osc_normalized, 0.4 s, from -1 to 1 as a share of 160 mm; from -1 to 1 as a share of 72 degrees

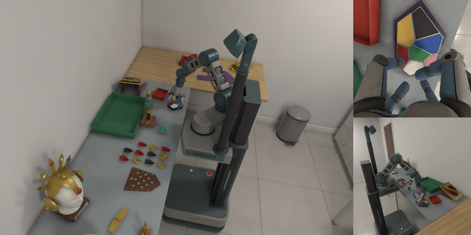R 290 -332 804, 11 11 -99, -76 65 -2, 64, tips 0 -38 157, 21 0 125, 0 44 158, -21 0 125. Base. Camera 102 1210 2034, 8 -75 -66, -98 -17 8

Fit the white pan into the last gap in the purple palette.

[0.000, 0.000, 0.056, 0.000, 0.000, 0.000, 0.23, 0.000, 0.000, 0.000, 0.000, 0.000, 0.000, 0.000, 0.000, 0.000, 0.000, 0.000, 0.000, 0.000, 0.000, 0.000]
